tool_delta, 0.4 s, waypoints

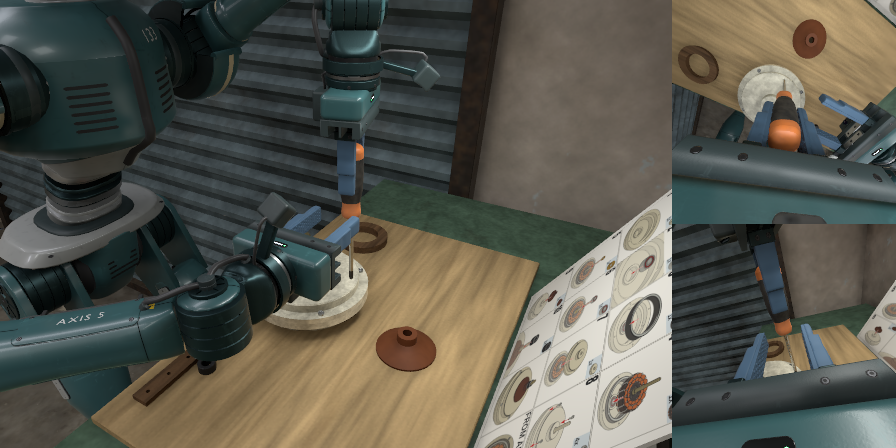R -4 292 524, 50 0 86, 86 0 -50, 44. L 20 257 574, 0 100 0, -27 0 -96, 29. Base. Camera 1318, 0 49 87, 100 0 0

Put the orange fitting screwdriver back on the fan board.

R499498509500500500500 L500500500500500500471
